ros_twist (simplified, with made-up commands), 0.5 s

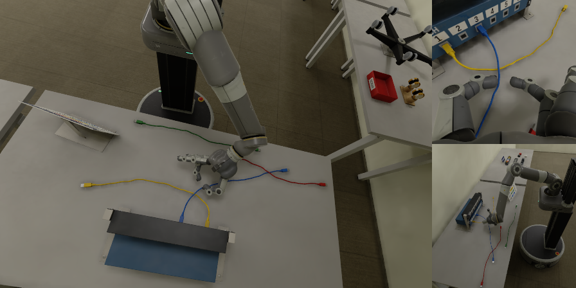R 627 221 61, 50 -51 -70, -72 -70 0, 22, tips 0 -24 157, 30 125 157, 0 22 160, -30 125 157. Base. Camera 801 163 820, -42 12 -90, -11 98 18

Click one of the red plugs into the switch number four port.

twist: {linear: {x: -0.185, y: 0.112, z: 0.006}, angular: {x: -0.04, y: 0.00, z: -0.70}}
gripper: {position: 0.022}
thumb: {thumb_x: 0.000, thumb_y: 0.000, thumb_z: 0.000}
index: {index_x: 0.000, index_y: 0.000, index_z: 0.000}
middle: {middle_x: 0.000, middle_y: 0.000, middle_z: 0.000}
ring: {ring_x: 0.000, ring_y: 0.000, ring_z: 0.000}
cmd_vel: {linear: {x: 0.000, y: 0.000}, angular: {z: 0.000}}
